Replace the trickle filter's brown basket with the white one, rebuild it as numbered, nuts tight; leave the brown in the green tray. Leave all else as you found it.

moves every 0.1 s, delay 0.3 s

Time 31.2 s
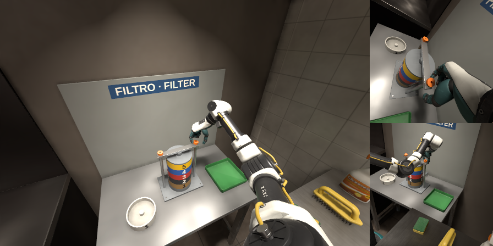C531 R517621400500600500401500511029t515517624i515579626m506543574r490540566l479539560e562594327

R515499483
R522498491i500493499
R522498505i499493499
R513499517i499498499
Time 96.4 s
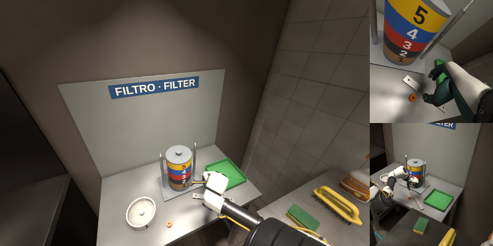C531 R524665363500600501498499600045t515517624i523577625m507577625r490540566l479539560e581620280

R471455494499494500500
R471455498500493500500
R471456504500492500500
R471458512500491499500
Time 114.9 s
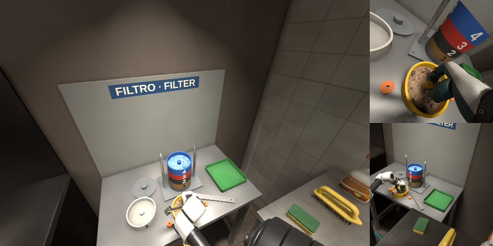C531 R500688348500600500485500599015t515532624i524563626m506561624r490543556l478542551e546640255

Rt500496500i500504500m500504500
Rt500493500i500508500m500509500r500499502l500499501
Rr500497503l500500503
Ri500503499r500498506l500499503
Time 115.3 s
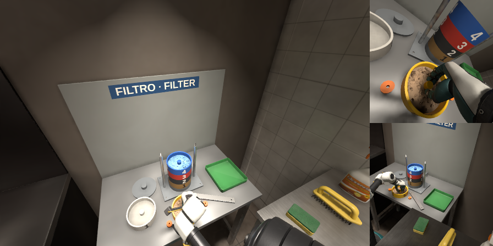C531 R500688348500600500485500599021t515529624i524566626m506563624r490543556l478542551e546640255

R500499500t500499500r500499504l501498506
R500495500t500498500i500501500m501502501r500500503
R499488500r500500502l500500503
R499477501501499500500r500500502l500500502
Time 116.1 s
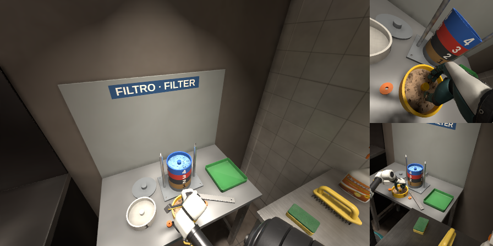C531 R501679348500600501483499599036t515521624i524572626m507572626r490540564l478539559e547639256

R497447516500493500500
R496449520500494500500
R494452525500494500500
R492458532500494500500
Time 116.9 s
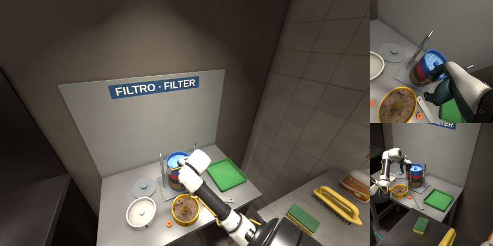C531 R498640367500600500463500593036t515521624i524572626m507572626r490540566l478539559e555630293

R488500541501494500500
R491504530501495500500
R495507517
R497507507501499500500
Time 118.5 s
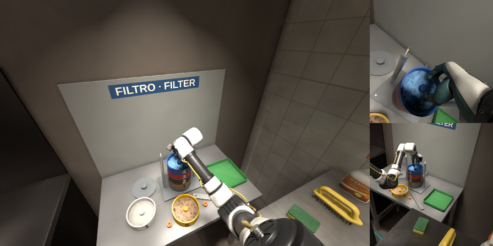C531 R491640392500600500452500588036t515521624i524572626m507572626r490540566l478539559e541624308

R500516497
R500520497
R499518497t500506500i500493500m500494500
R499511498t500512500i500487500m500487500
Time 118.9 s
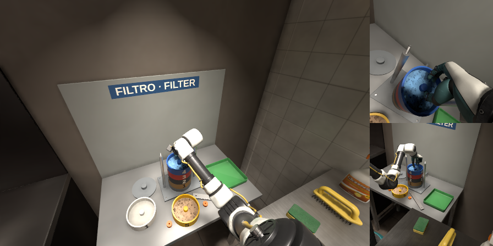C531 R491644392500600500452500588036t515521624i524572626m507572626r490540566l478539559e542625307

R499505499t500511500i500491500
Rt500504500i499493499m500494499
hold
Rt501509497i499494498m499496498r500501498l501500499
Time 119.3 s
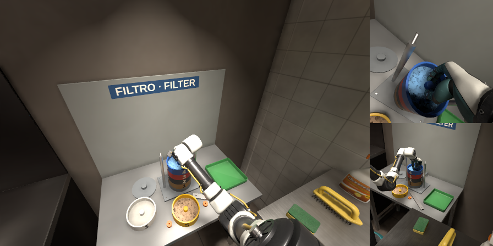C531 R491650391500600500452500588018t515529625i524563626m507562626r490540566l478539559e541627304

Rt502516495i499492498m499494497r500500497l501500497
Rt502518494i499492497m499493497r500500497
R500496499i498491497m500492497r500500497l501500497
R500493498t501511497i498493498m500495498r500500497
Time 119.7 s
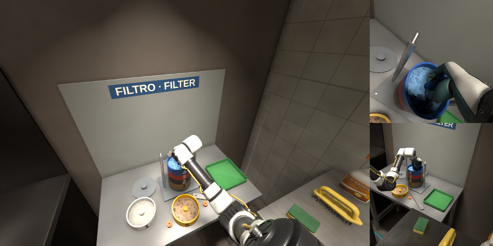C531 R491650391500600500452500588016t515530624i524561626m506561625r490540564l479539558e541627304

R500488498r500500497l500500498
R500485495r500500497l500500498
R502484486500502500500t501513497i499492498m500494498l500500498
R504485476500504500500t502514496r500501498l500501498
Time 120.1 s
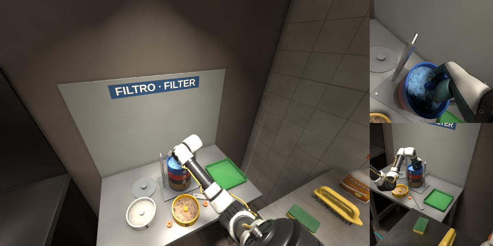C531 R492648391500600500452500588016t515530624i524562626m506561625r490540561l479540555e542627305

R507486464500505500500t502516495i499490497m500493497r500501498l500501498
R508487455500507500500t502517495m500492497
R509490449500508500500r500501499l500501499
R509494449499508500500
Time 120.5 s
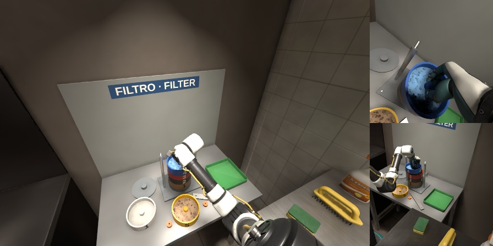C531 R493643382500600501456500590016t515530624i524561626m506561625r490541558l479540552e547628301

R508501451499508500500
R507510456499508500500r499501499
R506521464499507500500
R504530473500507499500
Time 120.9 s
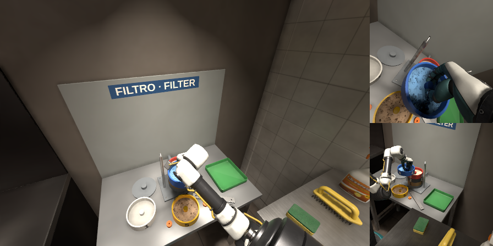C531 R497641361500600501467499594015t515530624i525561626m506561626r490541557l478541551e552634287

R503540481500506499500
R502546487500506500500
R501546492500506500500
R500541495500505500500
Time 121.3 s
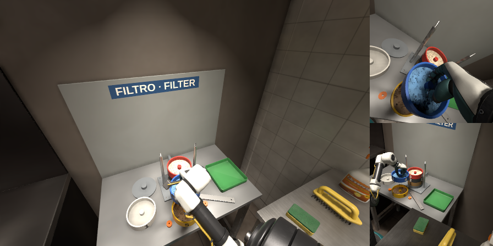C531 R500654349500600500477500597015t515530624i525561626m506561626r490542556l478541551e548639267

R499530497500503500500
R499518499
R499508500500501500500
hold
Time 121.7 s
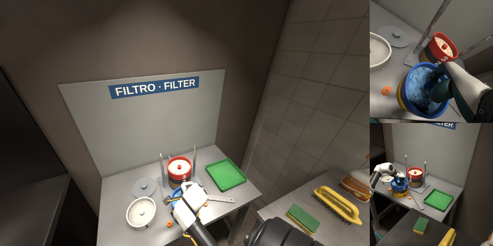C531 R500671347500600500484500599015t515530624i525561626m506561626r490542556l478541551e546640257

hold
hold
hold
hold
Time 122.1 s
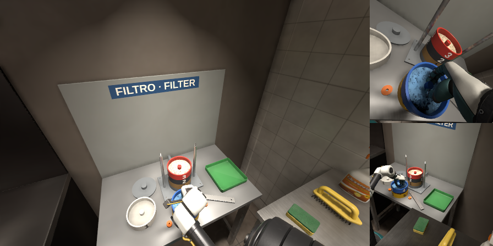C531 R500674347500600500485500599015t515530624i525561626m506561626r490542556l478541551e546640256

hold
R499498500
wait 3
R498502500
R498506501
R499508500
R499506500
R499504500
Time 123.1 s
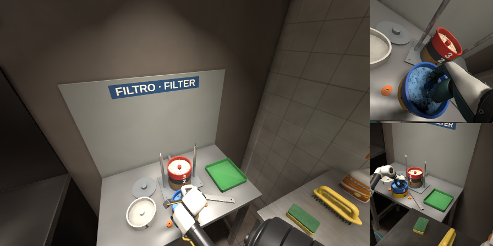C531 R500676347500600500485500599015t515530624i525561626m506561626r490542556l478541551e546640256

R499502500
hold
R499499499
hold
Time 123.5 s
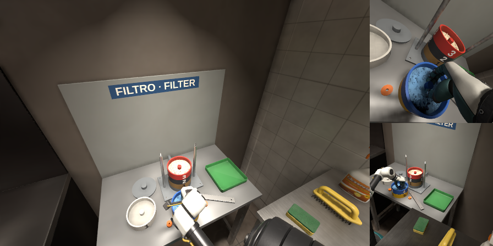C531 R500678348500600500485500599015t515530624i525561626m506561626r490542556l478541551e546640256

hold
Rt502513496i498492497m500494497r500501500
Rt501504499i499497499m500498499
Rt500499500i500501500m500501500r500499500
Rt500497500i500503500m500503500r500499500
Rt500496500i500505500m500505500
R499499500t500492500i499511500m500511500r500500503l500499501
Rt500496500i499508500m500508500r500499504l501498505
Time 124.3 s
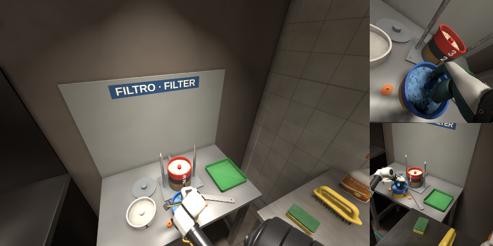C531 R500678347500600500485500599019t515528624i525562626m506562626r490542556l478541551e546640256

Ri499504500m500504500r500499507l500499504
Ri500499500l500499503
R499495499t500499500i500501500m500501500r500500504l500500502
R499488499500499499500
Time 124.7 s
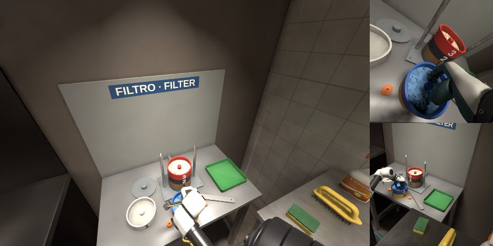C531 R500678348500600500485500599034t514522624i524572626m507571626r490541560l478540554e546640256

R499479501r500500502l501500502
R498471504500499500500
R497466511500497500500l500500502
R495463521500493500500
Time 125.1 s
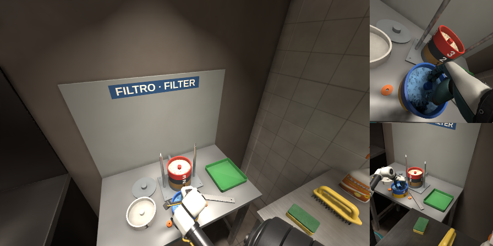C531 R500675347500600500484500599035t514522624i524573626m507572626r490541565l478540557e546640257

R494461529500491500500l500500501
R493459534500490500500i500499500
R491463537499489500500
R490469539499490500500
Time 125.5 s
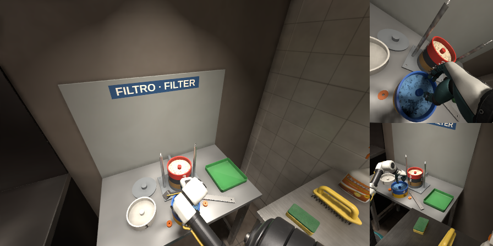C531 R499661354500600501477499597036t514522624i524573626m507572626r490540566l478539559e549638271

R489480543500491500500
R488490548501491500500
R489500546501492500500
R490506542501494500500
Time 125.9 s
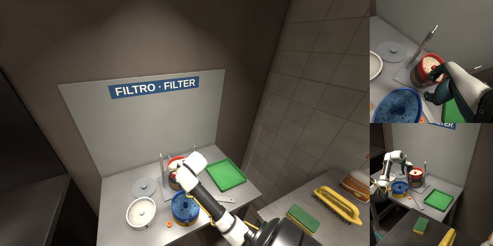C531 R496647370500600499463501593035t514522624i524572626m507572626r490540566l478539559e549631293

R493509529501496500500
R496510516501497500500
R498508505
R499503500
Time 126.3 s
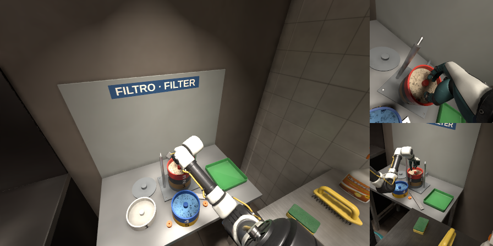C531 R492648389500600499453501588035t514522624i524572626m507572626r490540566l478539559e541627304

hold
hold
hold
hold
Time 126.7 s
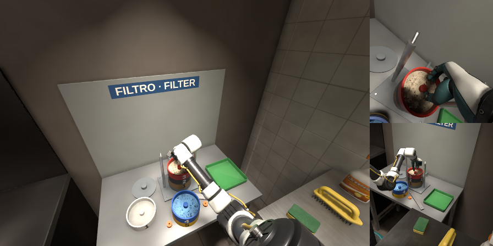C531 R491651392500600500451500587035t514522624i524572626m507572626r490540566l478539559e540627305

hold
R500498498
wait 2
R500500499
R501508498
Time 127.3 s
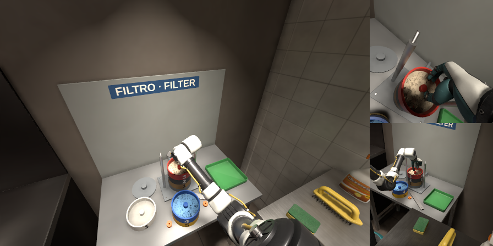C531 R491651392500600500452500588035t514522624i524572626m507572626r490540566l478539559e540627305

R501516496
R500519497
R500517498t501506500i500492500m500493500
R499510498t501512500i500487500m500487500
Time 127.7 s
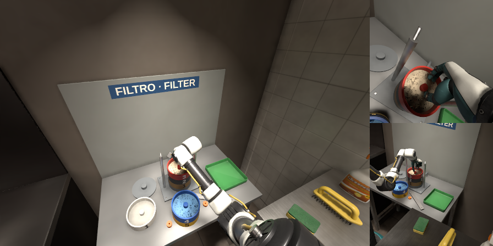C531 R491654391501600500452500588035t514522624i524572626m507572626r490540566l478539559e541628303

R499504498t500512500i500493500
R500500499500500500500t500504500i500497499
Rt500502499i499495499m500498499
Rt501509497i499492498m499495497r500500498l501500499
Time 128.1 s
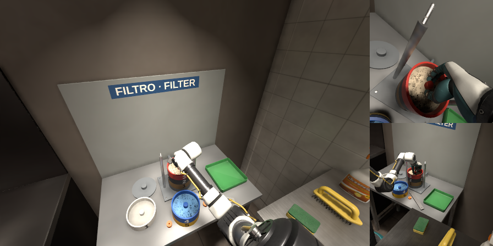C531 R491660391500600500452500588018t515530625i524563626m507563626r490540566l478539559e540629301

Rt502516495i498490497m499493496r500500497l501500497
Rt502517495m499492497
R500496499t501512496i499493498m500496498r500500497l501500497
R500493499r500500497
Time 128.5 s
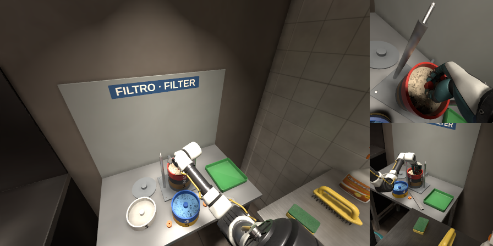C531 R491660391500600500452500588016t515530624i524561626m506561625r490540564l479539558e540629301

R500489498t501511497l500500498
R500484495500501501500t501513497m500494498r500500497l500500498
R502484485500503501500t501514496i498491497l500500498
R504486473500505500500t502516495i498490497m500493497r500501497l500501498
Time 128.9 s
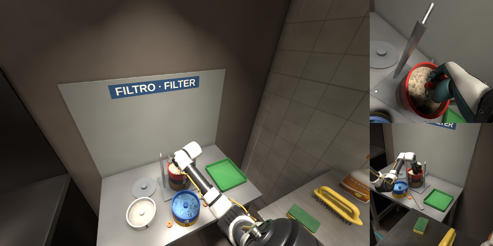C531 R492659391501600500452501588016t515530624i524561626m506562625r490540561l479540555e541629301

R507488460500508499500l500501498
R509489451500510500500
R510492447500511500500r500501499l500501499
R511495446500511500500
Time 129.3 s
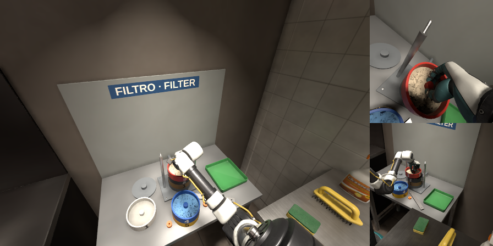C531 R494654381500600500458500591016t515531624i524561626m506561625r490541558l479540552e546631295

R510502448500511500500
R508509452499510500500r499501499
R506516461499509499500
R504521473500508499500
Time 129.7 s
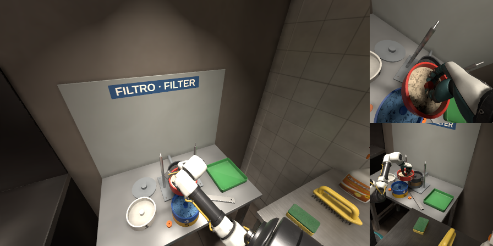C531 R498653359500600501474499596016t515531624i524561626m506561625r490542557l478541551e550637277

R501520486
R500517495
R499509499
hold
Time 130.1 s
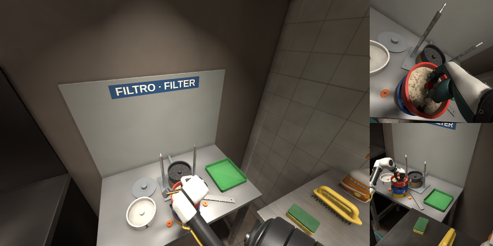C531 R500661347500600500484500599016t515531624i524561626m506561625r490542556l478541551e546640260

hold
hold
hold
hold
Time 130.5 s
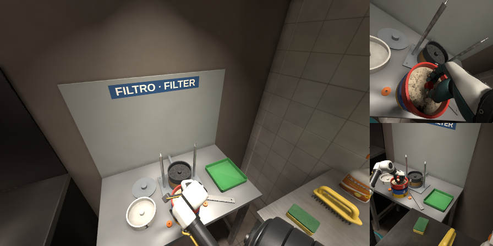C531 R500664347500600500484500599016t515531624i524561626m506561625r490542556l478541551e546640258

hold
R499498501500501500500
hold
R499498500500500500500
hold
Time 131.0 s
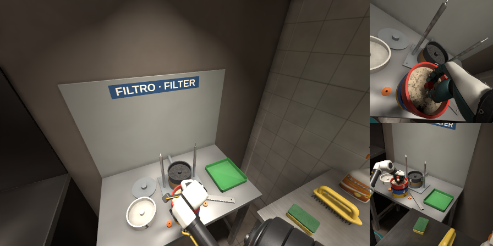C531 R500664347500600500485500599016t515531624i524561626m506561625r490542556l478541551e546640259

hold
R499501499
R498505499
R498507499
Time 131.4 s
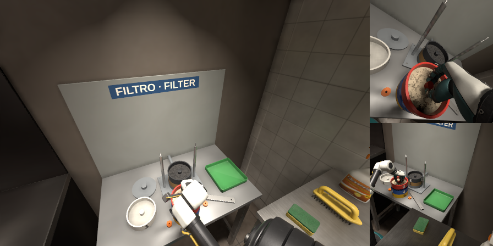C531 R500664347500600500485500599016t515531624i524561626m506561625r490542556l478541551e546640259

R499506500
R499504500
R499501500
R499499499
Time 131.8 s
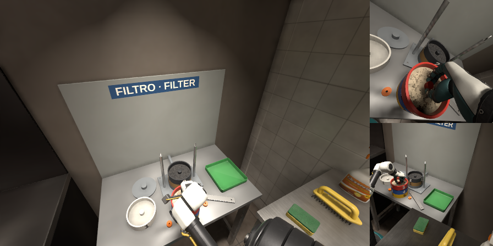C531 R500667347500600500484500599016t515531624i524561626m506561625r490542556l478541551e546640258

hold
hold
hold
R499499500t501508498i499495498m500497499
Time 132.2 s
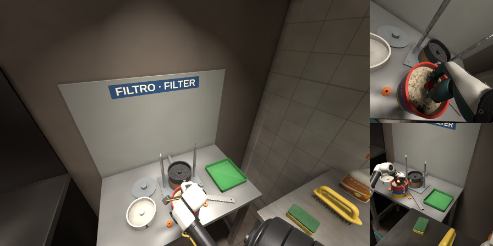C531 R500668347500600500485500599016t515530624i524561626m506561625r490542556l478541551e546640258

Rt500501500i500499500m500499500
Rt500498500i500502500m500502500
Rt500496500i500504500m500504500
Rt500492500i500511500m500509500r500499502l500499501
Ri499509500m500508500r501497503l500499504
Rt500497500i499505500m500505500r500499506l500499503
Rr500500504l501499505
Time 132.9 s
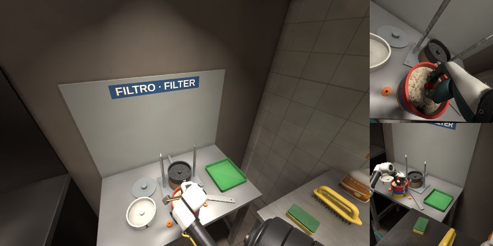C531 R500668347500600500485500599023t515527624i524565626m506565625r490542556l478541551e546640258

R499494499t500499500i500501499m500501500r500500503l501499504
R499488499t500499500m500501500r500500502l501499504
R499479501500499500500r500500502l500500502
R499474503r500500502
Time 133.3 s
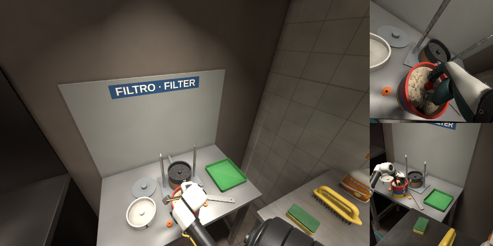C531 R500668347500600500485500599034t515522624i524572626m506571625r490541562l478540556e546640258

R498472510500497500500r500500502l500500501
R496475520500494500500r500500502
R495481530500492499500
R493489536500492500500
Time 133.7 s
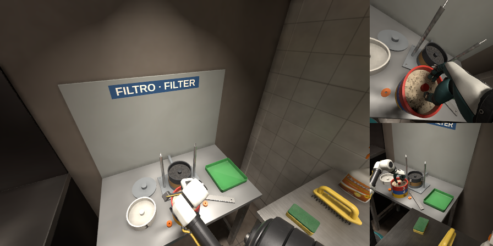C531 R500659348500600500483500599036t515521624i524573625m506572625r490540565l478539559e547639264

R491497541500491500500
R489503545500490500500i500499500
R487506548500490500500
R487507549500490500500
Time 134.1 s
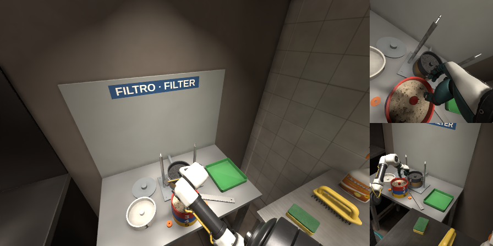C531 R498653361500600500472500596036t515521624i524573625m506572625r490540566l478539560e550636282

R489508545501491500500
R491508538501492500500
R493508525501494501500
R496508513
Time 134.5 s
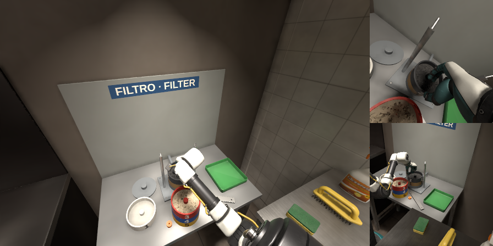C531 R493656382500600499458501591036t515521624i524572625m506572625r490540566l478539560e544631297

R498506504501499500500
hold
hold
hold
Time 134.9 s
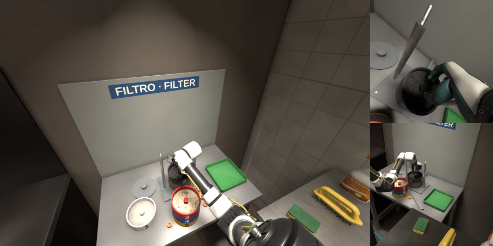C531 R491660392500600499452500588036t515521624i524572625m506572625r490540566l478539560e540629302

hold
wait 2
R500498499
hold
hold
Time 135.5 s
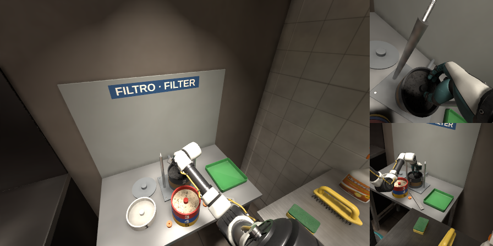C531 R491661392500600500452500588036t515521624i524572625m506572625r490540566l478539560e540629302

R501507498
R502516497
R501520497
R500517498t500506500i500495500m500494500
R499511499t500512500i500489500m500488500
R499505499t500512500i500489500m500489500
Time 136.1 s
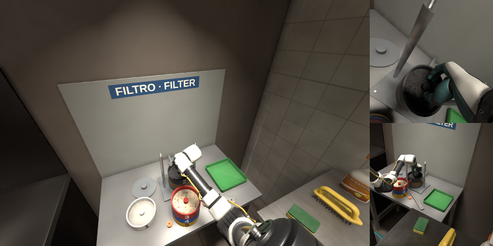C531 R492666391500600500452500588036t515521624i524572625m506572625r490540566l478539560e540630300

Rt500503499i500499500m500498499
Rt501507497i499498499m500498498r500500498l501500498
Rt501514495i499495498m499495497r500500497
R500498499t502516495i499493498m499493497r500500497l501500497
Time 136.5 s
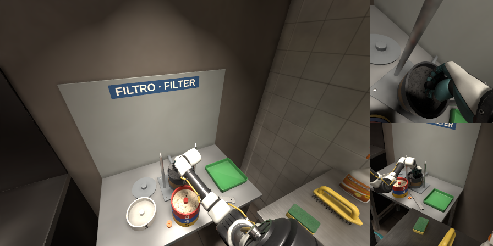C531 R492670391500600500452500588018t515529625i524564626m507562626r490540566l478539560e539631299

Ri499492498r500500497
R500495499m500493498r500500497l501500497
R500492499t501514496r500500497
R499487499r500500497l500500498
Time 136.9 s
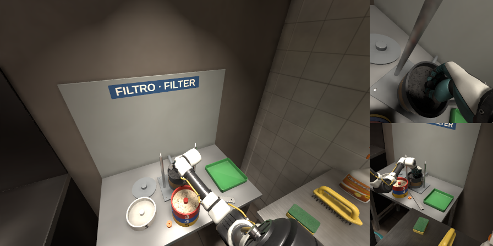C531 R492670391500600500452500588016t515532623i524564625m506562624r490540563l479539557e539631299

R499482498500501500500r500501497l500500498
R500471493500503500500
R501463487500505500500i499492497r500501498l500501498
R503464482500506500500
